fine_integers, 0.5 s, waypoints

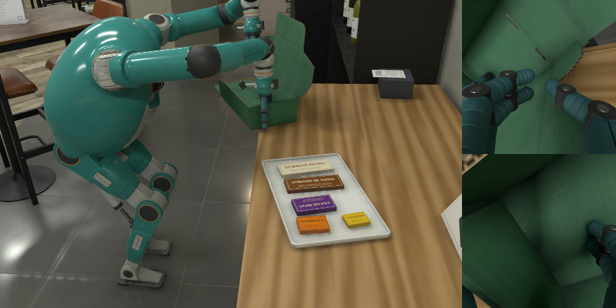R 546 -109 803, 5 -6 -100, 0 100 -6, 105, tips 0 -62 146, 12 60 147, -12 61 147. L 497 140 924, 10 -25 -96, 32 92 -21, 10, tips 0 15 145, 12 -13 146, -12 -13 147. Base. Camera 615 -1522 1487, -12 86 -50, 99 11 -3
54617,-10909,80342,-31,30950,-954,10541,0,-6187,14594,1151,6036,14692,-1151,6093,14723,49709,13986,92353,4749,29448,-3543,1046,0,1464,14523,1152,-1276,14634,-1151,-1307,14688,0,0,0

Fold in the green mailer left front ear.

54496,-11076,79142,-14,30960,-1051,11180,0,-6492,14515,1152,6587,14694,-1151,6306,14696,49731,13950,92317,4750,29449,-3550,1080,0,1484,14598,1151,-1303,14644,-1151,-1298,14692,-71,-1,1
